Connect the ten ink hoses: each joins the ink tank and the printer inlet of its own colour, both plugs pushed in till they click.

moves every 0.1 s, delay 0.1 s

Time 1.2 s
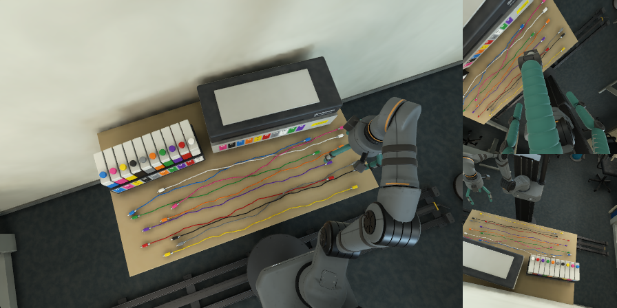C575 R587718310499600500595501532128e582656253

hold
B500504500
B500513500
B500526500
B500538500
B499548500
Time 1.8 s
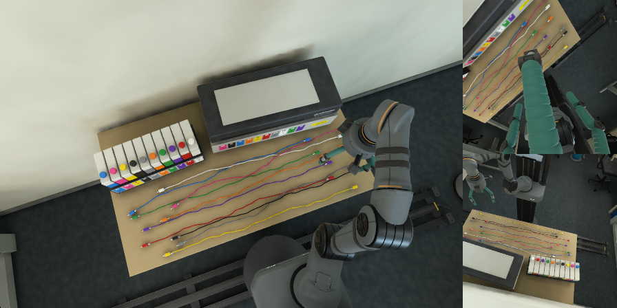C575 R578718307499600500595501532128e572656250

B499556500
B500561500
B500563501
B500562501
B499558500
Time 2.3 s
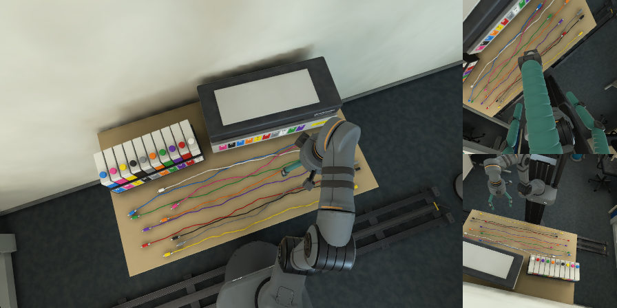C575 R546718296499600500595501532128e541656239

B499552500
B500544500
B500533500
B500520500
B500507500
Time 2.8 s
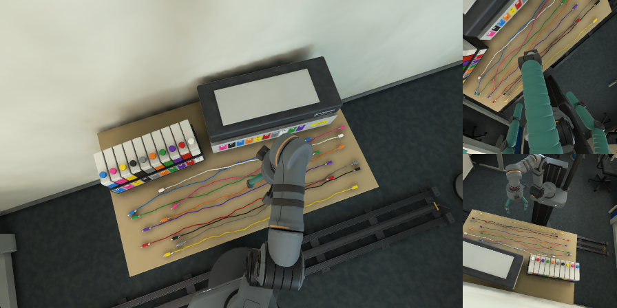C575 R525718289500600500595500532128e520656231

hold
hold
hold
hold
hold
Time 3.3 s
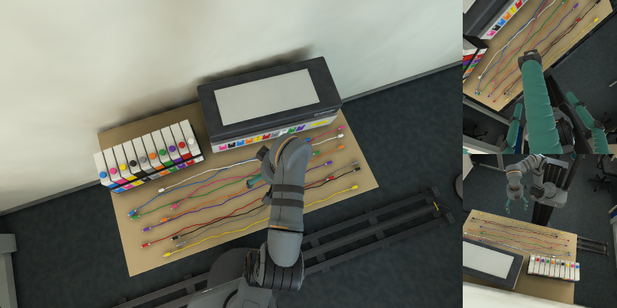C575 R526718289499600500595501532128e521656232

hold
hold
hold
hold
hold
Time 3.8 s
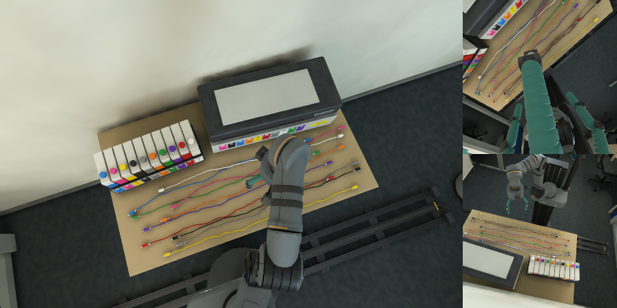C575 R526718289499600500595501532128e521656232

R501501501
R503502502501499499500
R506502503501499498500
R507503505502499497500
R509505507502498496500
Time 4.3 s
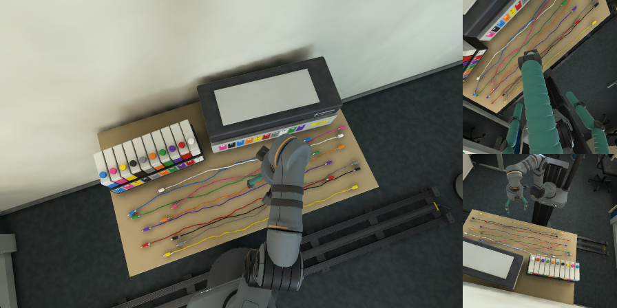C575 R528719291502600502594498534128e521656232

R510505508503498495500e503500499
R512506510504498494500e504500499
R514506512504497494500e503500499
R514506514505496494500e503500499
R514506517506495493500e503500498
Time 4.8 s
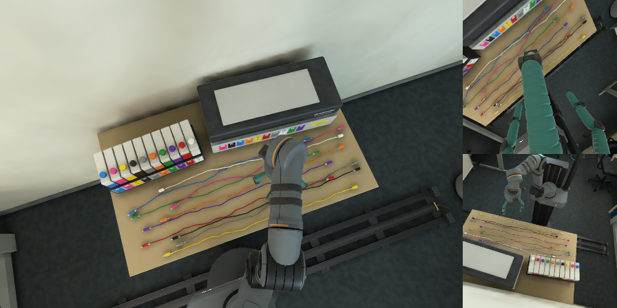C575 R535723298514599510591484539128e522656232

R514506519507495493500e503500498
R514506521508495493500e503500497
R512506523509494493500e504500497
R510505525510493493500e504500497
R507504527511492494500e504500496
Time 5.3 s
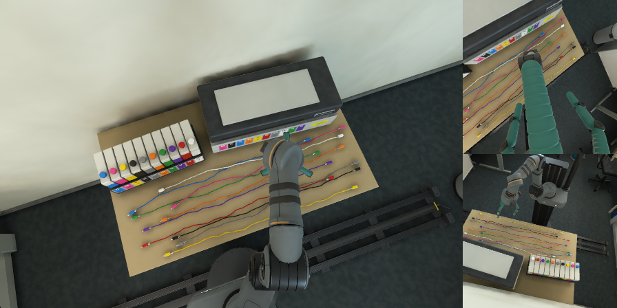C575 R542726309523594525584467544128e524656231

R504503529511491494500e505500496
R500503530512490495500e505499496
R495502531513489496500e505499495
R489501530514488497500e505500495
R483501529514487498500e505500495
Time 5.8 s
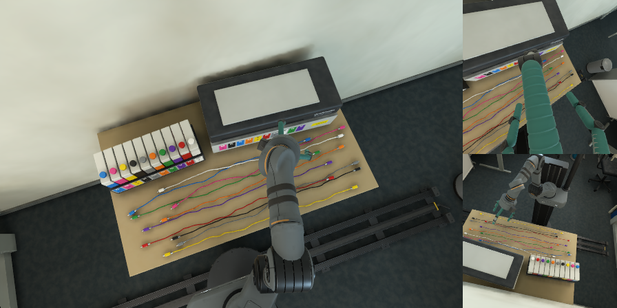C575 R539728327523582552570448550128e526656230

R476500527514486500500e505500495
R469499524514485502500e505500494
R463498521514484504500e506500494
R457497516514482505500e506500494
R451497509514481507500e506500494
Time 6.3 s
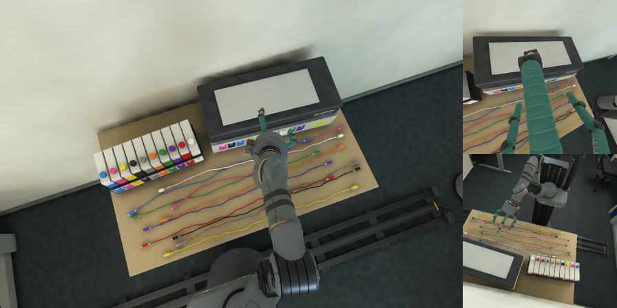C575 R520727338501566575558438554128e528656229

R449495503513481508500
R453493499512481508500
R464491499512481506500
R482488501514482503500
R499485502515482501500
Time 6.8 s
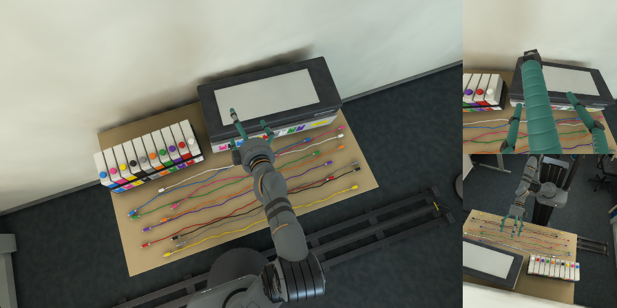C575 R502721339468545584545429555128e532657227

R510484503515483500500e516504507
R512486501513484501500e515504511
R504489499509484506500e516506516
R492493495501484513500e515508522
R480500491492484518500e510509526
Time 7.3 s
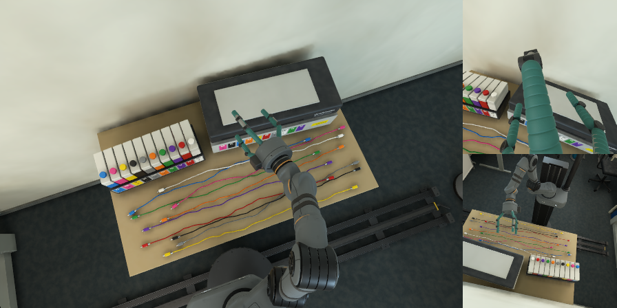C575 R504715339443528577538425555128e541660234

R470506488486484520500e504509527
R465509487481486519500e499509527
R465510485477487517500e495508525
R466511483475488515500e494508524
R468513481474489513500e493509523
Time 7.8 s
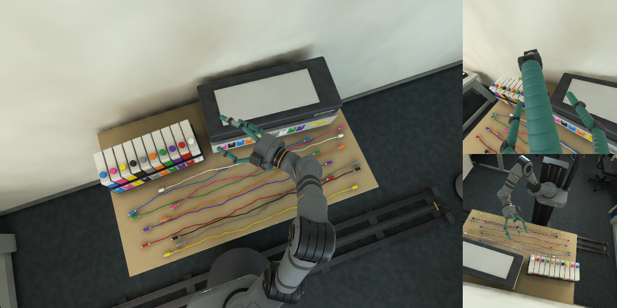C575 R485720329415528545538471588128e540664248

R472514479473490511500e493508522
R475515477472490508500e493509521
R479515476472490506500e492509520
R483516475472491504500e492509519
R486516474473492502500e492508518
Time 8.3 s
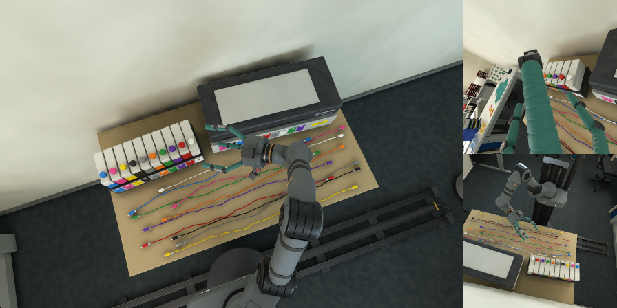C575 R474728318407532516523520595128e536669259

R488516474473492500500e492508517
R491515475473493498500e492508516
R495514476474493496500e492508514
R497514476476493494500e492508513
R499514477477494494500e492507512
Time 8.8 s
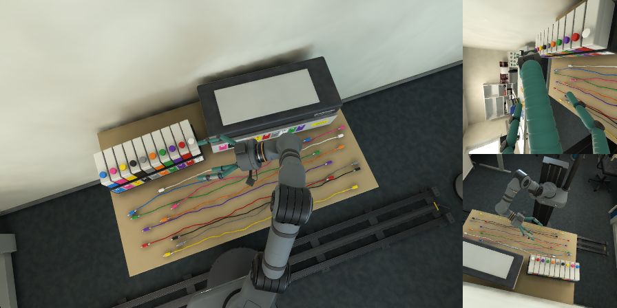C575 R470736304409538486514563576128e531673267

R501513479479495493500e492507512
R502512481480496492500e492507510
R503510482482496492500e493506509
R505509482483496492500e494506509
R506509484485496492500
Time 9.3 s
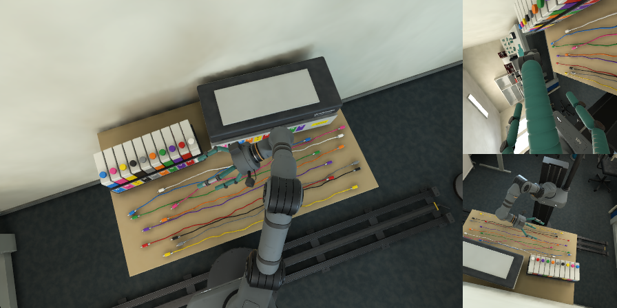C575 R472743292417542462522586547128e527677272

R505508487487497492500
R505507489488498492500
R505505489490498493500
R505505491492498494500
R504504493493498495500
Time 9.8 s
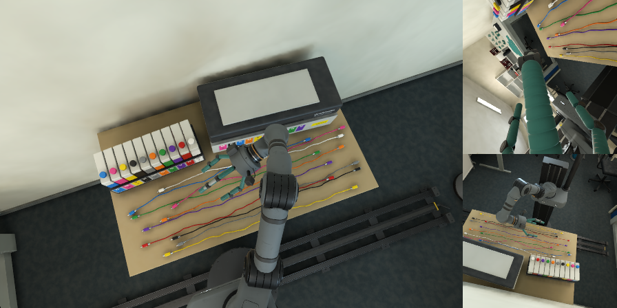C575 R474746286425544450532590530128e526679275

R503503495494498496500
R502502496496499497500
R502501497498500498500
hold
hold
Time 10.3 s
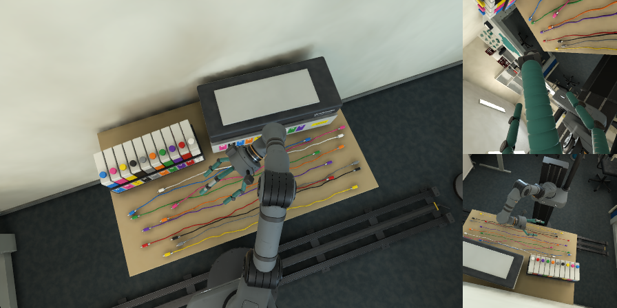C575 R475747284427544447536590526128e525680276

hold
R495513501500499500460
R490526501500499500460
R486533501500499500460
R485534501500500500460
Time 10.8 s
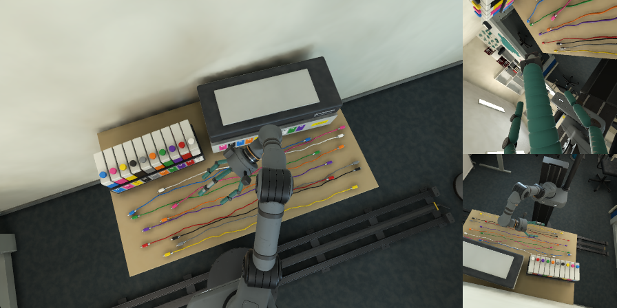C575 R471758285428543446535590526108e523685281

R485536501500500499460
R486536501501500499460
R486536502501500499460
R486535502501500499460
R485535501501500500460
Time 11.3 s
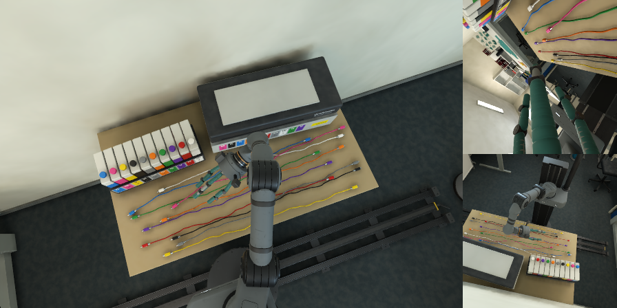C575 R464776285428543445535590526067e517698289

R485535501501500500460
R485536500500500499500
R485536499
R485536499501500499500
R486535497
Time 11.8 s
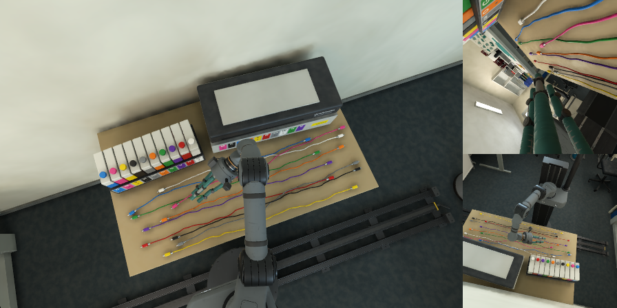C575 R455798285429543444534590526027e511715294

R487531495
R489525495
R494514496
hold
R500500500
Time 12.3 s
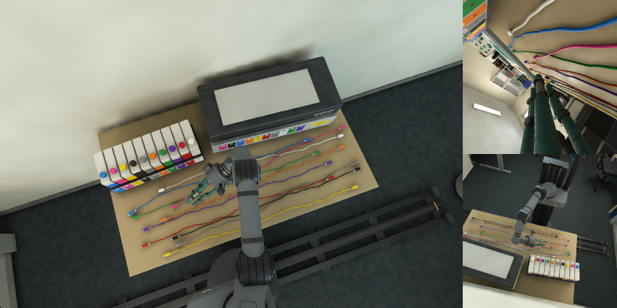C575 R451807283429544445535590527027e507723295

hold
R498500501
R490503501
R481507500
R475510500
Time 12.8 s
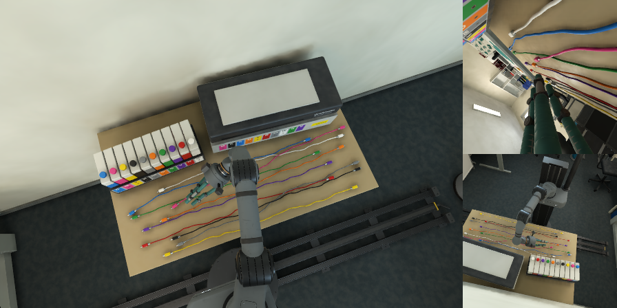C575 R447808283429544445535590527027e504724295

R474510500500501500500
R477510500
R479511499
R483513497500501500500
R487514496
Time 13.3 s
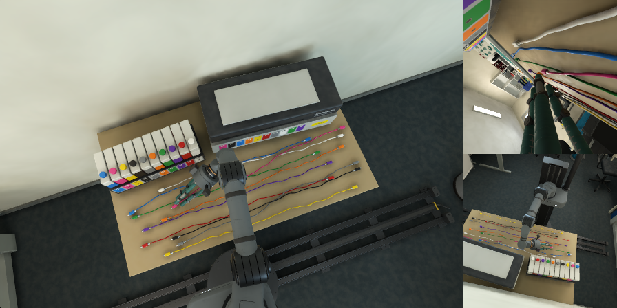C575 R434816282428544445535590526027e494731295

R492515496
R496515497
R498510497
R498504497
R499503496
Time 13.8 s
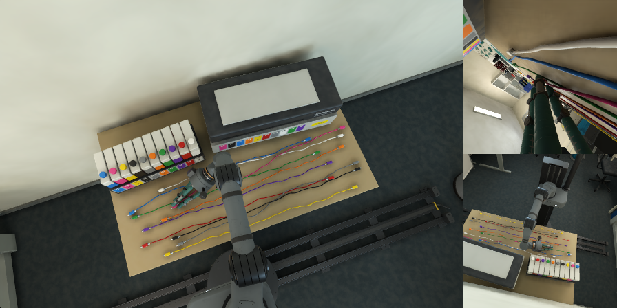C575 R432820280428543446535590526026e492736294

R499503498500500499473
R500503498
R500503497
hold
hold
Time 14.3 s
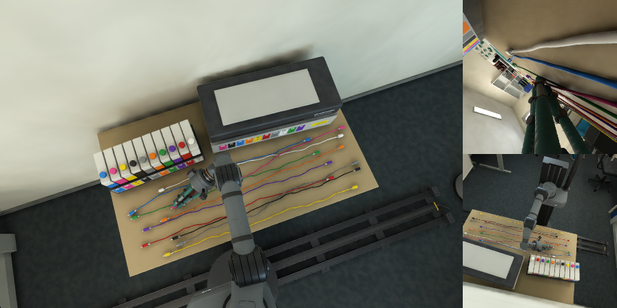C575 R432821280428544446535590526016e492736294

hold
hold
hold
hold
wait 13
R501487500500504500500
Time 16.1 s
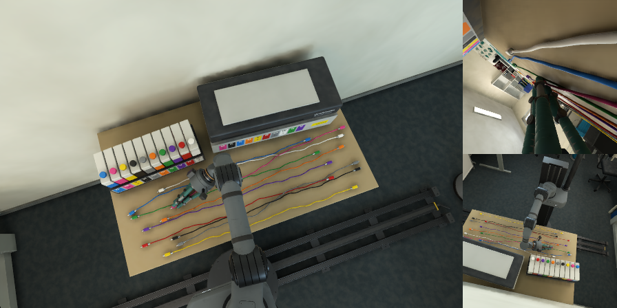C575 R432821280428544446535590526016e492736294

R501472501500509500500
R499464502500514500500
R494465501499517501500
R488474500499518501500
R484484498499518501500
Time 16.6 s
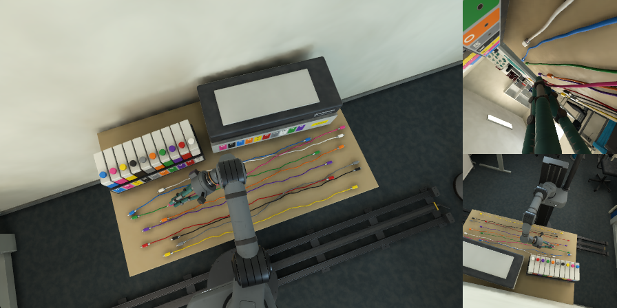C575 R429805281416544468541590516016e495714293

R481491496499518502500
R479496496499518502500
R478498496499518501500
R477499496500519501500
R478499496500519501500
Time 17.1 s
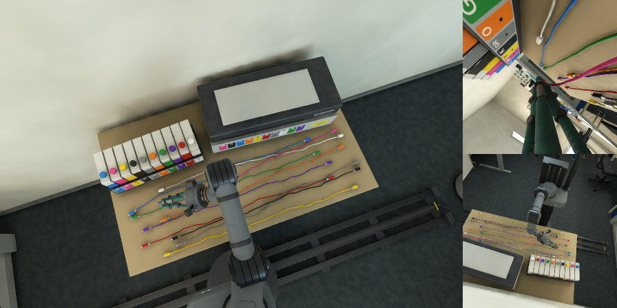C575 R418802278410543498543590500016e482713291

R478500496500519501500
R478499497500519501500
R479499497500519501500
R481500496501517501500
R483500496501514501500e461519483
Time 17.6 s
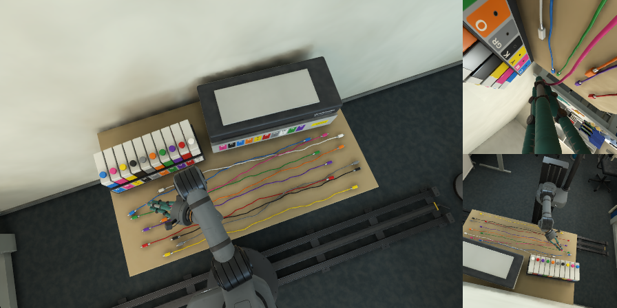C575 R407802276414543529541590486016e455721283

R485499497500513501500e473512483
R486499497500513501500e482506479
R487499497500512501500e483501475
R487499497501511501500e475499471
R486500497500513500500
